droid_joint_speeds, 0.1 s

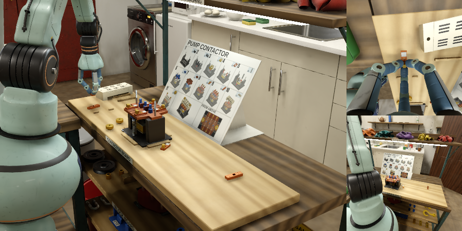R joints -52 32 107 -9 37 93, 279 389 83, 0 1 -100, 84 -55 0, 5, tips 0 -11 146, 9 6 147, -9 5 146. Torso joints 283. Base. Camera -238 -1069 589, 48 79 -37, 86 -52 0

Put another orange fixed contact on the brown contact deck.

[0.37, -0.48, 0.46, 0.05, -0.04, -1.39, 1.00, 0.000, 0.000, 0.000, 0.000, 0.000, 0.000, 0.000, 0.000, 0.000, 0.000, 0.000, 0.000, 0.00]
